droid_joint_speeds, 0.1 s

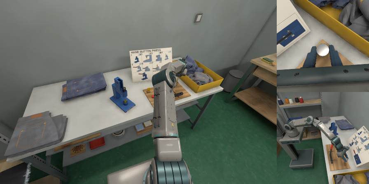R joints 18 70 -45 53 -123 -35 -20, 725 -488 128, 46 -41 -79, -67 -74 0, 29. Torso joints 530. Base. Head -18 43. Camera 2 124 746, 69 -22 -69, -31 -95 0

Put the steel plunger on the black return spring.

[0.00, -0.10, -0.07, -0.01, -0.04, -0.12, 0.03, 0.86, 0.001, 0.000, 0.000, 0.00, 0.00, 0.00]
